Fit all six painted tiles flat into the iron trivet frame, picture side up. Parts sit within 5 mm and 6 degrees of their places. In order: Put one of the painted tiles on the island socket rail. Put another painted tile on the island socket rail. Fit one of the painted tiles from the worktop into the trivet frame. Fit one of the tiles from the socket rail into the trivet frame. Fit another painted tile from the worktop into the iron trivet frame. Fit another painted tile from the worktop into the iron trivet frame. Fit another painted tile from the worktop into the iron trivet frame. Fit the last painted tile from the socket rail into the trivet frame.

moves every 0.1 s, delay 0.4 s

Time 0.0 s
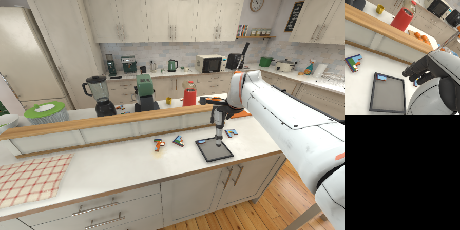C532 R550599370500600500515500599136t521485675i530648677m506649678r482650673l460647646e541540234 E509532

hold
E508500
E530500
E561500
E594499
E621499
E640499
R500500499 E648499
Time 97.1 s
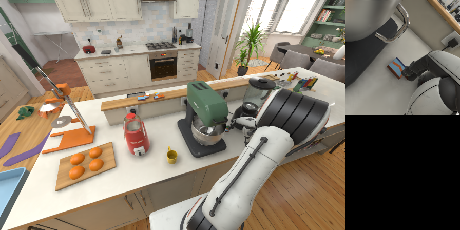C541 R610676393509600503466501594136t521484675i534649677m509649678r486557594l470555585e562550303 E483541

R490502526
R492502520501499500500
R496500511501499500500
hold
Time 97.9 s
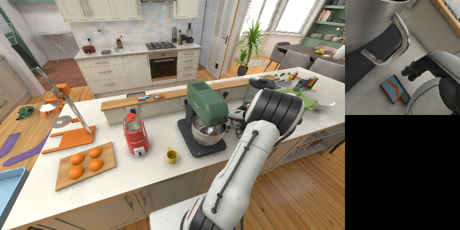C541 R603678411513599504456502590136t521484675i534649677m509649678r486557594l470555585e561555312 E483541

hold
R500498499
hold
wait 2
R500504499
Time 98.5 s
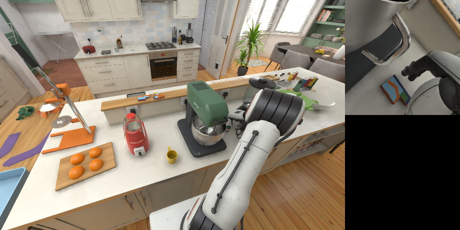C541 R603678411513599505456502590136t521484675i534649677m509649678r486557594l470555585e561555312 E483541

R501509499
R501511499
R501510497
R503505491500501500500
R505501486
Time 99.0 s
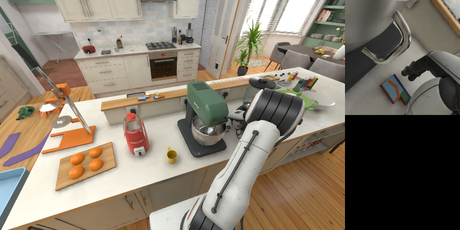C541 R603679411513599505456502590136t521484675i534649677m509649678r486557594l470555585e562555313 E483541

R506498483500501501500
R506499481499501502500
R507499481499502501500
R507500481499502501500
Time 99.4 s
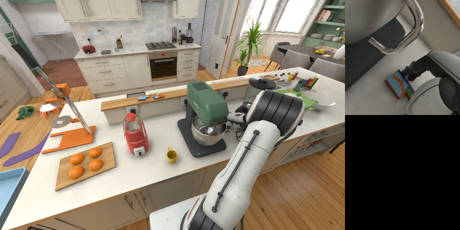C541 R604682409513599504457502590136t521484675i534649677m509649678r486557594l470555585e563557313 E483541

R507500480499501501500
R508499479499501501500
R510499477499502501500i500499500
R511500475499502502500
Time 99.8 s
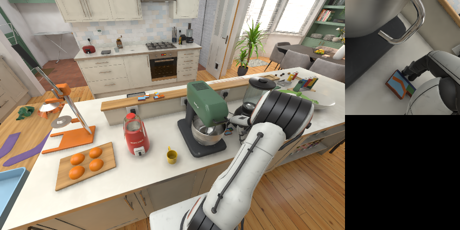C541 R607682401511599504459501591136t521484675i534649677m509649678r486557594l470555585e564555310 E483541

R511500474i500499500
R511500474498501501500
R511499475498502501500i500505499
R510500475499502502500i500506498
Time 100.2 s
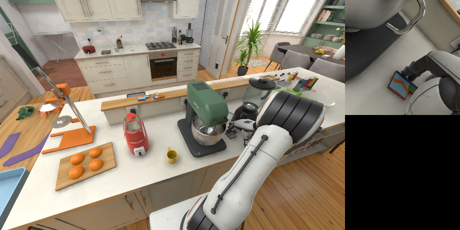C541 R611682392509600503461501592136t521484675i534647677m509649678r486557594l470555585e565553306 E483541

R509500477499501502500
R507498483
R503491493499501500500
R498485502499501500500
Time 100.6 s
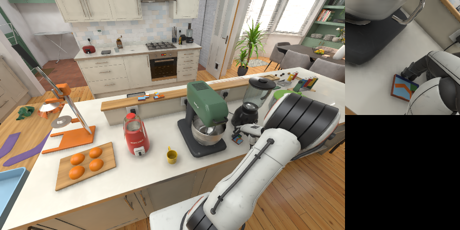C541 R616682381507600501463501593136t521484675i533646678m509650678r486557594l470555585e567552301 E483541

R493485512499502502500
R490489519500503504500
R490493521500503504500
R491495517500503503500
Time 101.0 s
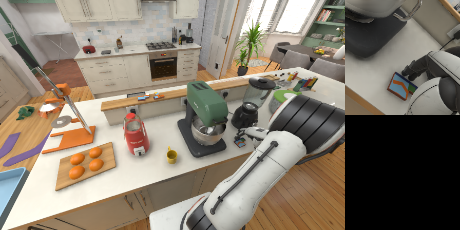C541 R619680376505600501464501593136t521484675i533649677m509649678r486557594l470555585e568551298 E483541

R494497509
R497498502
R499498499501500500500
hold
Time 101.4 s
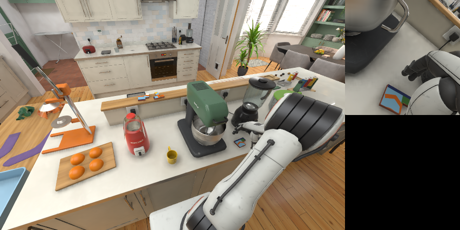C541 R615676383501600500468500595136t521484675i533649677m509649678r486557594l470555585e566551300 E483541

R499498499
R499493499
R499487499
R499484499
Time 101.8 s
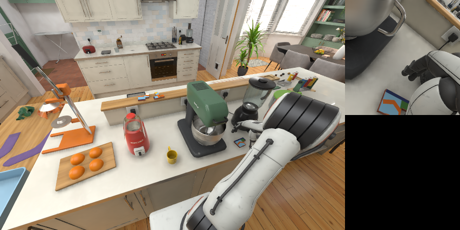C541 R614676385500600500469500595136t521484675i533649677m509649678r486557594l470555585e566551301 E483541

R499485499
R499490500
hold
hold
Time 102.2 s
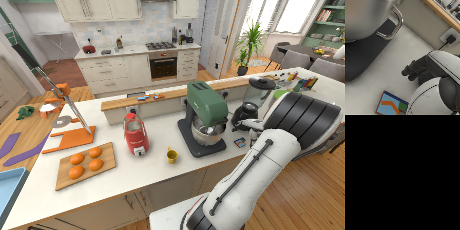C541 R614672385500600501469499595136t521484675i533649677m509649678r486557594l470555585e564550300 E483541

hold
hold
Ri498500500m500490500
Ri494500500m498454492
Ri491499500m499423461
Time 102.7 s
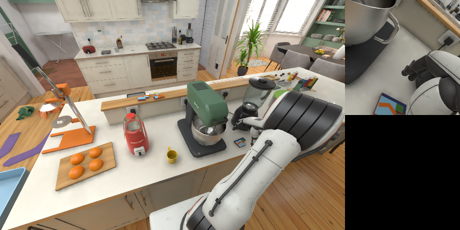C541 R614669385500600501469499595136t521484675i533649677m509649678r486557594l470555585e563549298 E483541

Ri491499500m500430436
Rm506463445
Rm502491473
Rm500498488
hold
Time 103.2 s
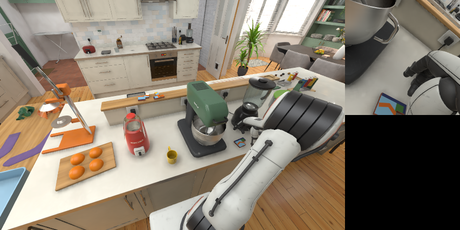C541 R614669385500600501469499595110t521484675i526649676m503582653r486557594l470555585e563549299 E483541

R500500499500499500500t500502501i499497501m500500495
R501506501500496500500t500508501i499491501
R503512503500493500500t500512502i500488501
R502516503500494500500t500513501i500491500
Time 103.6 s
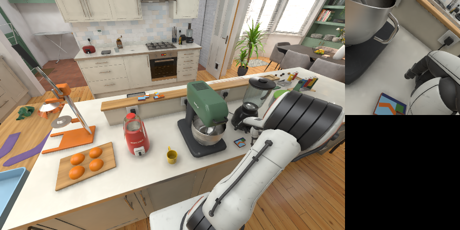C541 R614669385500600501469499595098t521484675i522646677m509562609r486557594l470555585e563549299 E483541

R501516502501496500500i500495498
R500510500t500505500i500494499
Ri500490499
R499498499500500500500t500502498i500489500
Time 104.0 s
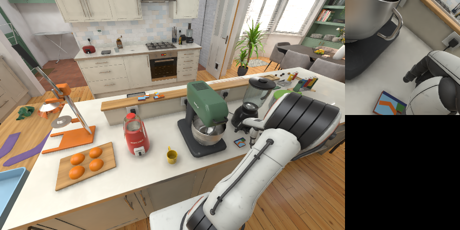C541 R615673386500600500462499593083t521493677i521633680m509562606r486557594l470555585e566551301 E483541

Rt500508499i500495500
R499499500t500510500i500495500
Rt500511500
Rt500502500i500495500
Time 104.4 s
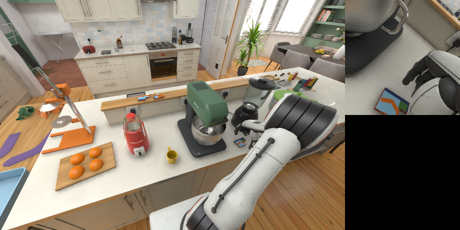C541 R615677386499600501460499592071t522501677i521624678m509562606r486557594l470555585e569553303 E483541

Rt500510500i501487500m500500497r500500497l500501497
Rt500502500i499500500m499500500r500499500l500501500
Ri500501500m500500501r500500501l500500501
Rt500499500i500507500
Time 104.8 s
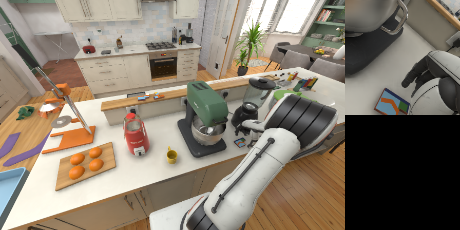C541 R615677386499600501460499592056t522512677i521617678m509562606r486557594l470555585e569554303 E483541

Rt500501500i500503500
hold
hold
R499500499t500505500i500495500
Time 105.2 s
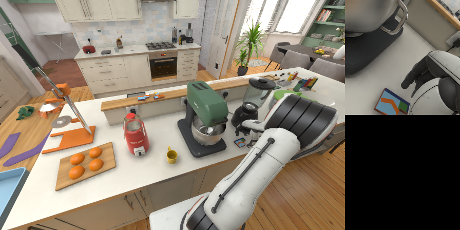C541 R615677386499600501460499592052t522515677i521614678m509562605r486557594l470556585e569554303 E483541

R499502499
R498503500t499505500i500495500
R498504500t499504500i500495500
R499506499500500499500t500504500i500495500
R499508499t500504500i500495500
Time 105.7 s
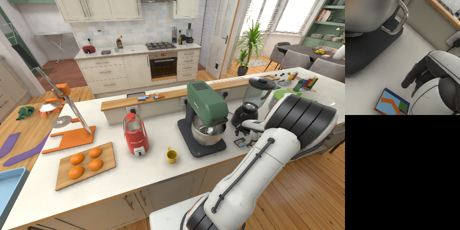C541 R615677386499600501460499592048t522518677i521614678m509562606r486557594l469555585e569554303 E483541

R499508499t500504500i500495500
R499507499500500500500t500505500i500495500
R499505499t500505500i500495500
R499503500t500505500i500495500
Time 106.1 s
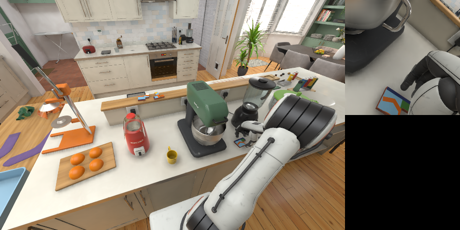C541 R615679386500600501460499592040t521524677i521608678m509562606r486557594l469555585e569554303 E483541

R499502499t500505500i500499500
R500503499t500504499i500496499m500500499r500500499
R500503499t501513497i501486497m500500496r500500496l501501497
R499504499t502522495i503477495m500499495l501501496
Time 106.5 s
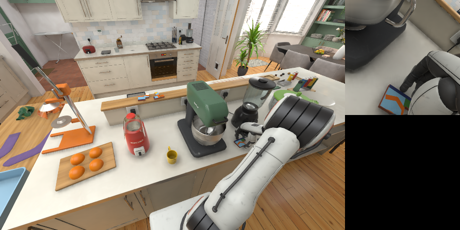C541 R615682386500600501460499592032t521529677i522603678m509562606r486557594l469555585e570555304 E483541

Rt502525494i503474494m500500495r500500496
Rm500500495r500500496l501501496
Rm500500496r500500496
Rm500500496r500501496l501501497
